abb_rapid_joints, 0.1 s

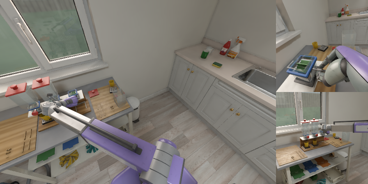R joints -28 84 220 -58 -79 151, 809 204 199, 74 -8 -67, -11 -99 0, 0, tips 15 39 122, 16 62 122, 7 32 70, -8 29 64, -17 31 56. Torso joints 692. Base. Camera 23 125 874, 58 -41 -71, -58 -82 0
MoveAbsJ [-28.3,84.5,219.8,-57.8,-78.8,150.9], vmax, fine, tool0;
g_MoveTo 0.0;
Set_thumb [15.5,38.8,121.6];
Set_index [15.8,61.8,122.1];
Set_middle [6.8,32.1,69.6];
Set_ring [-7.7,29.0,64.0];
Set_little [-17.2,31.2,56.2];
Set_torso [691.5];
Set_base [0.0,0.0,0.0];

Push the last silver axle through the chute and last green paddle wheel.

MoveAbsJ [-28.1,84.5,225.1,-57.8,-78.6,150.8], vmax, fine, tool0;
g_MoveTo 0.1;
Set_thumb [17.8,53.6,115.4];
Set_index [17.9,48.0,118.5];
Set_middle [6.8,32.5,69.9];
Set_ring [-7.8,29.2,63.2];
Set_little [-16.5,30.8,57.4];
Set_base [-0.1,-0.1,0.0];
